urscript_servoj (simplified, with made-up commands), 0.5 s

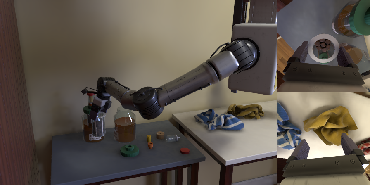R joints -47 44 38 136 57 -99 25, 193 -473 213, 0 0 -100, -25 -97 0, 94. L joints 53 37 -50 71 46 -78 36, 669 350 214, 32 7 -94, 21 -98 -1, 84. Torso joints 446. Camera -227 1241 715, 56 -78 -30, -82 -58 -2
right: servoj([-0.8130, 0.7670, 0.6709, 2.3684, 0.9922, -1.7355, 0.4377])
right: rq_move(0)
left: servoj([0.9271, 0.6433, -0.8741, 1.2424, 0.8097, -1.3666, 0.6228])
left: rq_move(27)
set_torso([0.446])

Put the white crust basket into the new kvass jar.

right: servoj([-0.8128, 0.7669, 0.6698, 2.3680, 0.9911, -1.7348, 0.4376])
left: servoj([1.0433, 0.6030, -0.8809, 1.4447, 0.8299, -1.6192, 0.7900])
left: rq_move(41)
